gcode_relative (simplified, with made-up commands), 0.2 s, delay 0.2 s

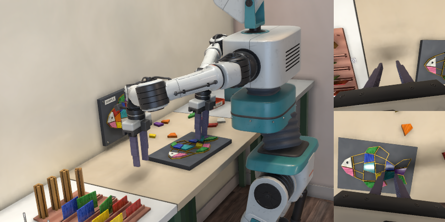R 326 -29 60, 11 -2 -99, -16 -99 0, 34. L 400 314 74, 0 0 -100, 4 -100 0, 49. Base. Camera -524 1591 751, 50 -81 -30, -86 -51 -8

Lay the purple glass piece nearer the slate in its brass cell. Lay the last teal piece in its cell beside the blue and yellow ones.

T1 G91 G1 X0.1 Y0.5 Z-1.7 A0.0 B0.0 C0.0 S28.4
T2 G91 G1 X0.7 Y-0.1 Z-0.1
